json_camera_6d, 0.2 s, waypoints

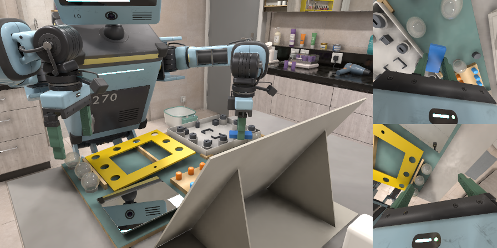R -248 38 613, 0 93 37, -13 36 -92, 110. L 168 28 856, 0 93 36, -14 36 -92, 34. Base. Camera 420, 0 -93 -37
{"right": {"position": [-0.248, 0.038, 0.613], "rotation": [0.991, 0.053, -0.122, -0.132, 0.364, -0.922], "gripper": 0.110}, "left": {"position": [0.168, 0.028, 0.856], "rotation": [0.991, 0.045, -0.128, -0.136, 0.357, -0.924], "gripper": 0.034}, "base": [0.000, 0.000, 0.000]}

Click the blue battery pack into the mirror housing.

{"right": {"position": [-0.247, 0.038, 0.613], "rotation": [0.991, 0.053, -0.122, -0.132, 0.363, -0.922], "gripper": 0.110}, "left": {"position": [0.153, 0.014, 0.881], "rotation": [0.957, 0.110, -0.267, -0.288, 0.351, -0.891], "gripper": 0.023}, "base": [0.000, 0.000, 0.000]}
